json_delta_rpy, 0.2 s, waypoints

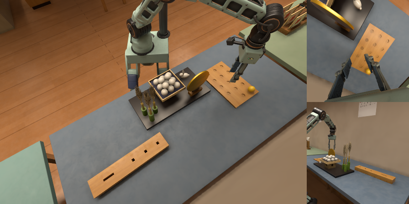R 322 476 171, -1 -1 -100, -98 20 0, 52. Base. Camera 792 139 772, -47 -8 -88, -2 100 -8

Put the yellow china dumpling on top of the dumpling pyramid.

{"arm": {"position": {"x": 0.1, "y": 48.9, "z": -24.0}, "rotation": {"roll": 0.4, "pitch": -0.2, "yaw": 0.6}}, "base": {"forward": -0.1, "left": 0.2, "turn_left": 0.0}}
